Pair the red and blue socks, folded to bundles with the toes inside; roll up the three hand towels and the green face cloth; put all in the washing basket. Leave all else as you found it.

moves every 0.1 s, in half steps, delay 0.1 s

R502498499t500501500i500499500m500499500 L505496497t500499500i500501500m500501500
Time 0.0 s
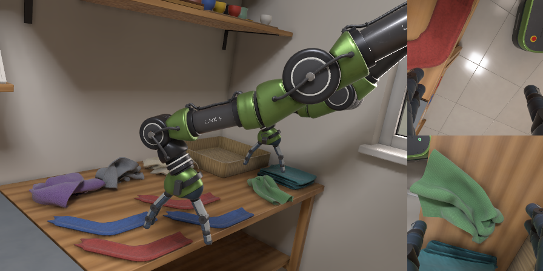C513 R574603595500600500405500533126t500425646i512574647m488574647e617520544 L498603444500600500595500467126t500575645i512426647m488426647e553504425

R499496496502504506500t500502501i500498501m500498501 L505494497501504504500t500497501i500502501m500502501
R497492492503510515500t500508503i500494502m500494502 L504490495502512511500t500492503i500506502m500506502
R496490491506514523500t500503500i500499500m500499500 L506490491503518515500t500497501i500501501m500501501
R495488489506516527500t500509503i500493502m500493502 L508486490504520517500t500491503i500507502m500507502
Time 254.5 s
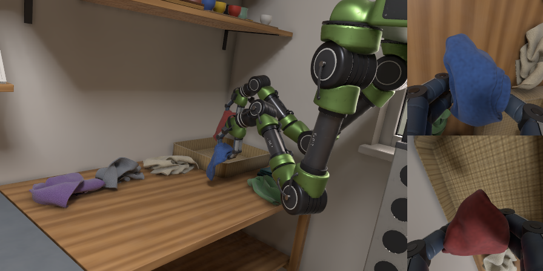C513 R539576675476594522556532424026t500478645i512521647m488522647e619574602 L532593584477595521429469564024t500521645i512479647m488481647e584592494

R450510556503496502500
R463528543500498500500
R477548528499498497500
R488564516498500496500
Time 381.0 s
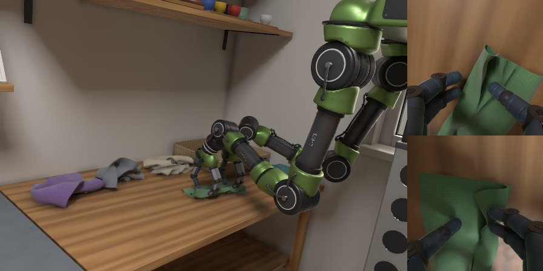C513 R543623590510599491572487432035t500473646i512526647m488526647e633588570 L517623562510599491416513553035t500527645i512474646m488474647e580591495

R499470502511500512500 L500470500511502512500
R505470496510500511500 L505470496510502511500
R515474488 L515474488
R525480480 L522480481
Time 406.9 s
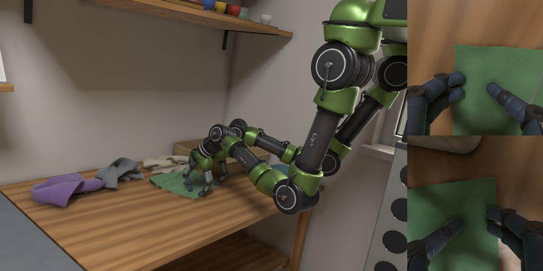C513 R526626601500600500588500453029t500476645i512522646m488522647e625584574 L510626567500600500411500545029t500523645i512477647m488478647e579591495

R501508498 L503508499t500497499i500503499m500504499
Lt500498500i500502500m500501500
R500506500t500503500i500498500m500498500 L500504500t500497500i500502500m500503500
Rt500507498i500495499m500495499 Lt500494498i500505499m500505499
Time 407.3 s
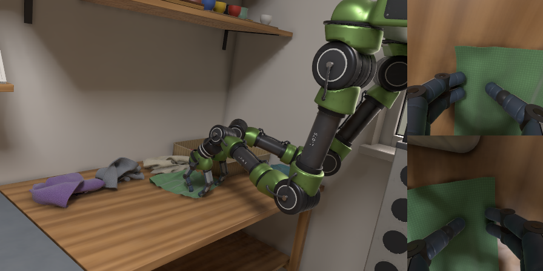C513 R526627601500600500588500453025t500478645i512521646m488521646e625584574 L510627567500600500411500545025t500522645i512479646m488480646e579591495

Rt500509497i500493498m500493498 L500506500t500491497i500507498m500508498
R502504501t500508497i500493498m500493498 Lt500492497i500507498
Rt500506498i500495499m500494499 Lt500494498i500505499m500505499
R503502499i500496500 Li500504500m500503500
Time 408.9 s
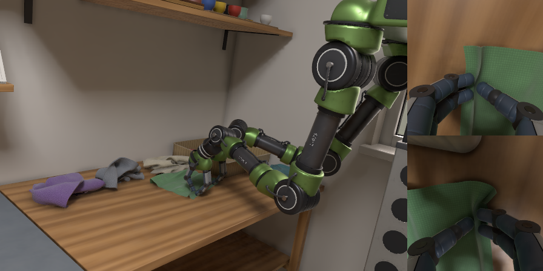C513 R526627601500600500588500453003t500490644i512510645m488510645e625584574 L510627567500600501411499545003t500511643i512490644m488491644e579591495

Rt500506497i500496499m500495499 L501504498t500495498i500503499
Rt500507497i500495499 Li500502500m500503500
R503504499m500496499
L503504499
Rt500506498 L501506498t500495499i500502500
Ri500496499
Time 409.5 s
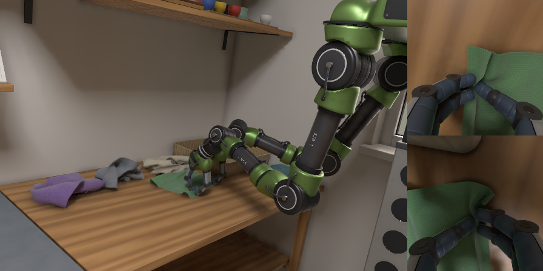C513 R526627601500600500588500453000t500492644i512509645m488508645e625584574 L510627567500600501411499545000t500508643i512493644m488494644e579591495

Rm500496499 Lt500495498i500503499
R501506498 L501506498t500495498m500504499
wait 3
R508494495502502504500 L505492496502500504500
R515482491507504507500 L509480494506502509500
R520472487511506512500 L513470491510504511500t500495498
R524466485513506513500t500507497i500495498 L514466490510504514500i500503500
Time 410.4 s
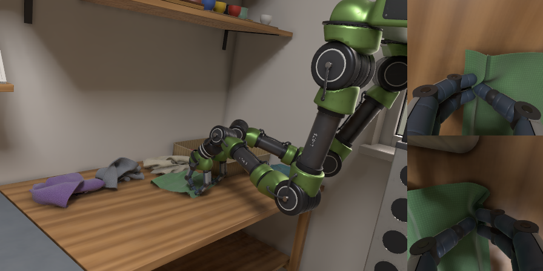C513 R526626600498600501588502452000t500492644i512509645m488508645e626585573 L510626567498600502411497545000t500507643i512494644m488494644e581592493

R528470482515506517500 L518470487513506518500
R530476479516508520500 L518476487516506520500
R534484477518510524500m500495498 L517482485518508524500t500495498m500504499
R535486475518510524500 L517484485520508525500i500503499
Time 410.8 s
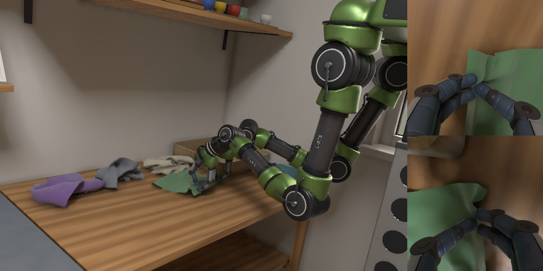C513 R530621598489599510585515449000t500492644i512509645m488508645e635588570 L512621565489599510413485547000t500507643i512494645m488494644e586592487

R536488473518510524500 L518488483520508525500
R536488473520508525500 L520490484520506525500
R533492474520508527500 L518492483520506527500
R532496476521508530500 L518496483522506528500
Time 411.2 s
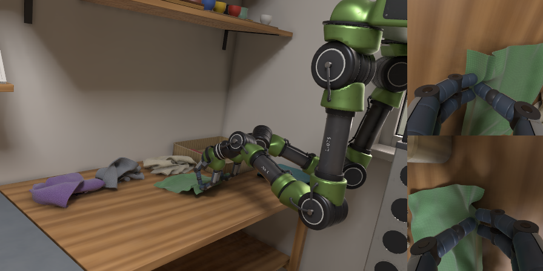C513 R536619593476594522578532447000t500493643i512509645m488508645e647591567 L515619563475594522419468548000t500507643i512494645m488495645e594592476

R531500474523506531500 L518498483524506530500
R531502474523506531500 L518500483524504530500
R530502476523506531500 L518500483524504532500
R527502477521506530500 L519502486523504531500
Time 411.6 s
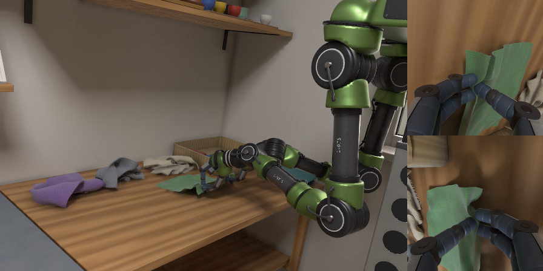C513 R541618589461585535568553450000t500493643i512509645m488507645e660593566 L517618561461585535427448545000t500507643i512494645m488495645e603589464

R520502484515504521500 L515502491515506521500
hold
hold
R500500500502500501500 L500500500502500501500
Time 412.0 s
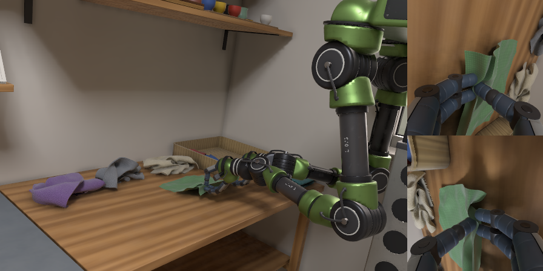C513 R544618587451575544559566454000t500493643i512508645m488507645e667592566 L519618559451575544436435541000t500507643i512494645m488494645e607587457

hold
L501500498
R503498499
hold
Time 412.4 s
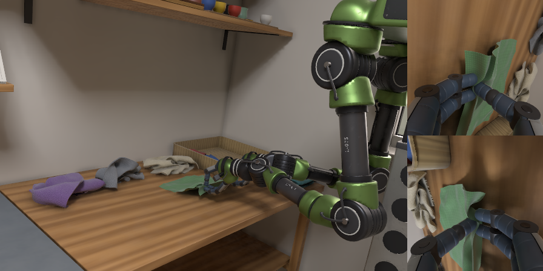C513 R544618586450574545559567454000t500493643i512508645m488507645e667592566 L519618559450574545437434540000t500507643i512494645m488494645e608587457

hold
hold
hold
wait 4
R505508496 L505506496
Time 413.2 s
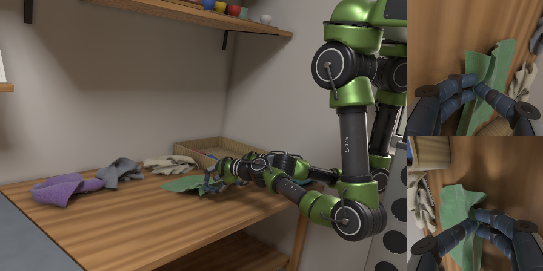C513 R544618586450574545559567454000t500494643i512508645m488507644e667592566 L519618559450574545437434540000t500507643i512494645m488494645e608587457

R510514492 L509514494
R513520491 L511522490
R514520490 L512522489
R514518490 L513520487
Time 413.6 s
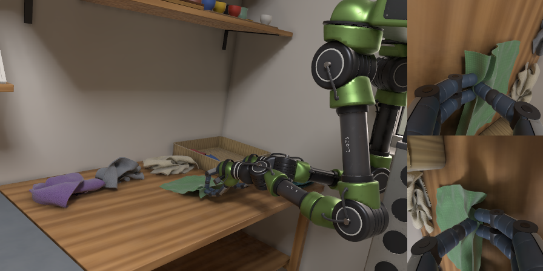C513 R545621585450574545559567454000t500494643i512508645m488507644e668592567 L520621558450574545437434540000t500507643i512494645m488494645e608586456

R514516490 L513516487
R514514490 L515514488
R515512488 L515512488
R517510485498500499500 L517510485498500499500
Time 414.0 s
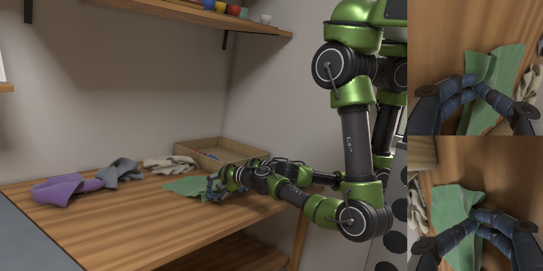C513 R547624584450574545559567454000t500494643i512508645m488507644e670592567 L522624556450574545437434540000t500507643i512494645m488494645e609585453

R520508484498500496500 L518506483
R515504488 L515502488499500497500
hold
L502500497498500499500
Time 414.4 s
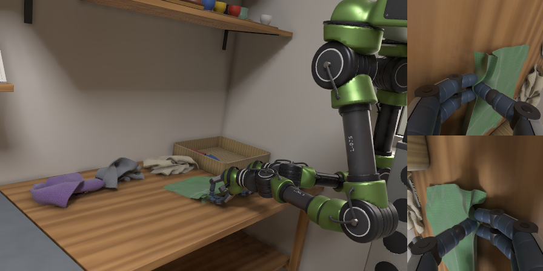C513 R550625581451575544560565454000t500494643i512508645m488507644e671592568 L525625554451575544436435541000t500507643i512494645m488494645e610584450

hold
L500500500
hold
hold
hold
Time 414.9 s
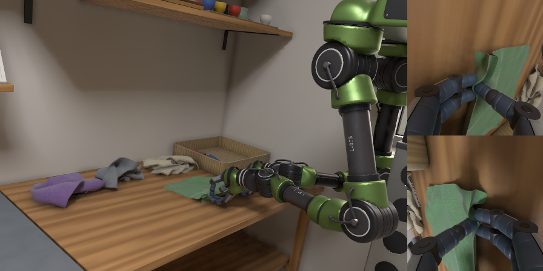C513 R550625581452576544560565453000t500494643i512508645m488507644e671592568 L525625554451576544436435541000t500507643i512494645m488494645e610584450

L500502500
R500500500
hold
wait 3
R503498499495500497500t500504498i500497499m500497499 L501496498498500496500t500496499i500502499m500503499
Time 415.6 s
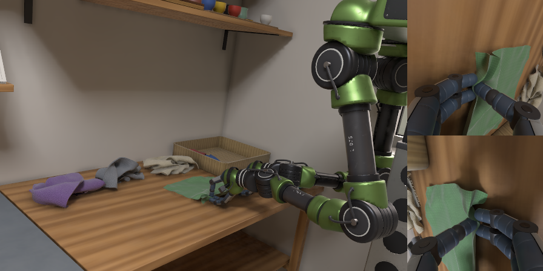C513 R550625581452576544560565453000t500494643i512508645m488507644e671592568 L525626554451576544436435541000t500507643i512494645m488494645e610584451

R503498499491500492500t500498501i500501501m500502501 L501496498494500491500t500501500i500498500m500498500
R503496499489500488500t500493502i500505502m500506502 L501494498490498489500t500506502i500494502m500494501
R503496499489500488500t500490503i500507502m500508502 L503494499489500488500t500508502i500492502m500492501
R503496499489500488500i500506501 L503494499489500488500t500508502i500492501m500492501
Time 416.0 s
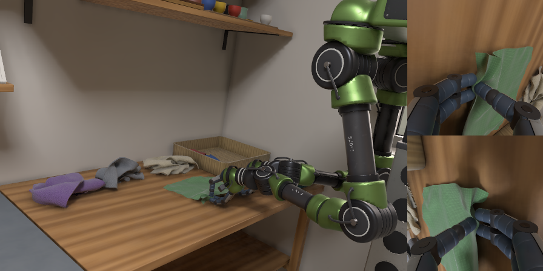C513 R550625581455579541562561451000t500492644i512509646m488508645e671592567 L525625553454579541434439543000t500508643i512492645m488493645e610584452

R501496498489500488500t500494501i500505501m500505501 L503494499488500485500t500506501i500494501m500494501
R501496498486500484500i500503500m500503500 L503496499486500484500
R502496497483500482500t500497500i500503500m500503500 L503498499483500482500t500503500i500497500m500497500
R504498498482500479500 L503500499481500478500
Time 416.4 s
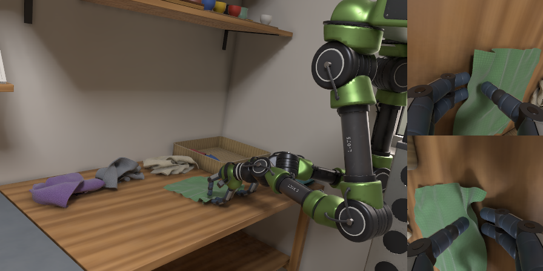C513 R550625581461585535567552447015t500483646i512516647m488515647e668592567 L525625553461585535429448547015t500517645i512485647m488485646e609586454

R504498498481500478500t500497500i500503500m500503500 L503498499481502478500t500503500i500497500m500497500
R504500498481500478500 L504498498481502478500
R504500498481500478500i500502500m500502500 L507498497481502478500t500502500i500498500m500498500
R505498496481500478500 L508498495481500478500
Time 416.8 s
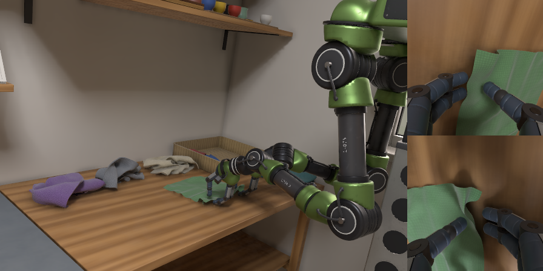C513 R551625580472593525572537442021t500480646i512518647m488518647e664593566 L526625553472593525423463552021t500520645i512482647m488482646e606588460

R506496494481500481500t500499500i500502500m500502500 L509498494481500481500t500501500i500498500m500498500
R509496494481500481500 L509496494481500481500t500501500
R507492493483500482500t500498500i500502500m500502500 L506492494481500481500t500502500i500498500m500498500
R503484499485500483500 L502484501485500483500
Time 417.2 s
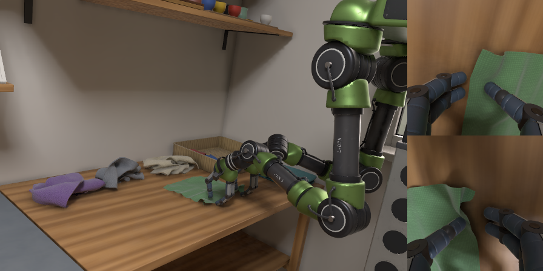C513 R552625579484598514576521438024t500479646i512520647m488520647e659592565 L527625552484598515420478556024t500521645i512480647m488480646e602590466

R495476504486500484500t500498500i500502500m500502500 L496476507486500484500t500502500i500498500m500498500
R490470512488500485500 L489470510488500485500
R483468515490500486500 L483468515487500487500
R475472524490500489500 L473472523489500488500
